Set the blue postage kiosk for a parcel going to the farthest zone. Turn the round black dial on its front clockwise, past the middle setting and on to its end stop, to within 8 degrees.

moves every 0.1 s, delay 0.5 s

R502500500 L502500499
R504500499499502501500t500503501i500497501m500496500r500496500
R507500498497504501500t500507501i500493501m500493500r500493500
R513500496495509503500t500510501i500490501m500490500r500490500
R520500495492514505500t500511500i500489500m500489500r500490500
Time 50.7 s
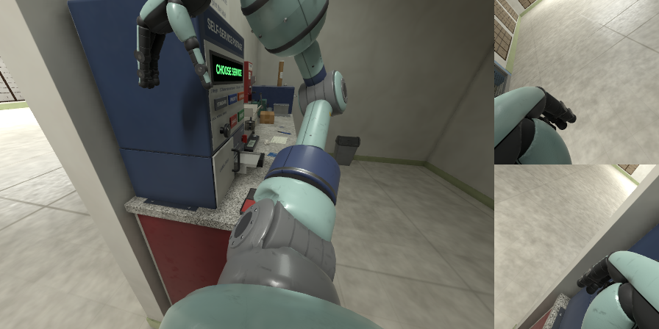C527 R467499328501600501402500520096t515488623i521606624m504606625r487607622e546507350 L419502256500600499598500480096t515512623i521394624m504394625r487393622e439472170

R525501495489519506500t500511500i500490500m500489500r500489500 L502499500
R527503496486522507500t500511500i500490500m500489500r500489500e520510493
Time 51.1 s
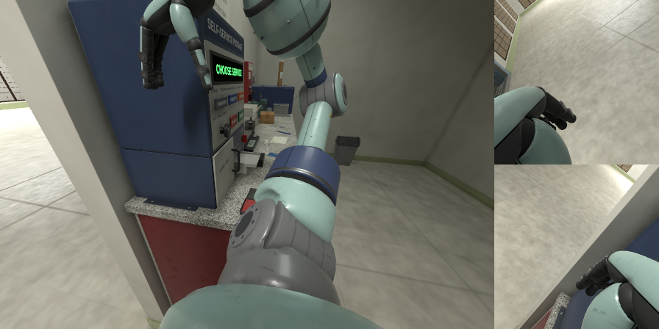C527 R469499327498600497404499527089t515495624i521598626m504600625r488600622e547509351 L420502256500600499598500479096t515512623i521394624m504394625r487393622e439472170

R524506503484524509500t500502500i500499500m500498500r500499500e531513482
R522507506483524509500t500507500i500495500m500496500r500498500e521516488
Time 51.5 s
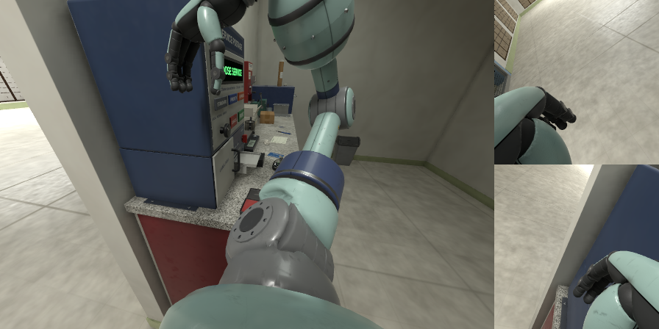C527 R478500325487598483414497552066t515506624i521587626m504588625r488588622e553514350 L419502257500600499598500479096t515512623i521394624m504394625r487393622e439472170

R514509516482523509500t500494500
R513510518482522509500
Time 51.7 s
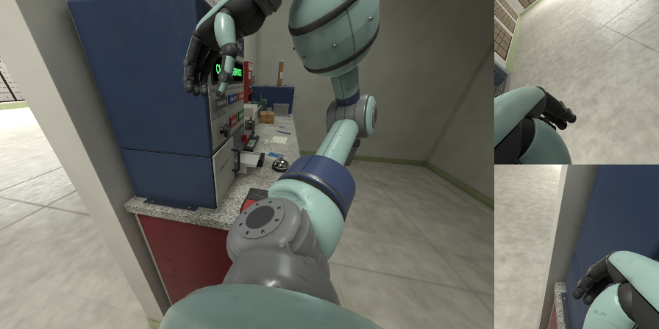C527 R483502325474593473428500569050t516518624i521581626m504585625r488586622e566520343 L419502257500600499598500479096t515512623i521394624m504394625r487393622e439472170

R511510520482521509500
R509511522481522509500e507515494
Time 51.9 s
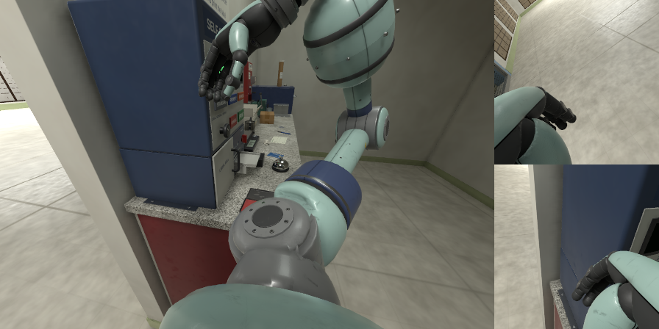C527 R486503326462586467441505581053t515515624i521582626m504585625r488585622e570526340 L419502257500600499598500479096t515512623i521394624m504394625r487393622e439472170

R506513524480522509500
R504513525480521509500
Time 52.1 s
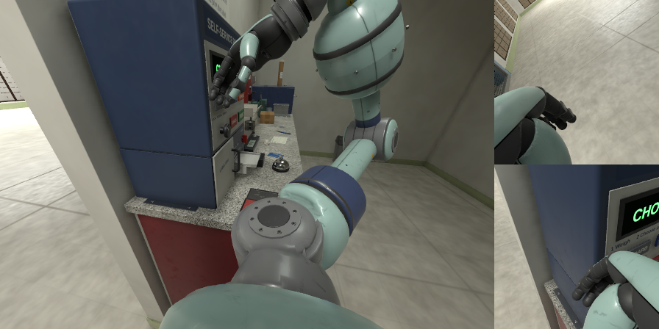C527 R488505329453580464452511587059t515511624i521584626m504585625r488585622e573529339 L419502257500600499598500479096t515512623i521394624m504394625r487393622e439472170

R504514526481520509500e501512500
R504515526481520509500e497516504
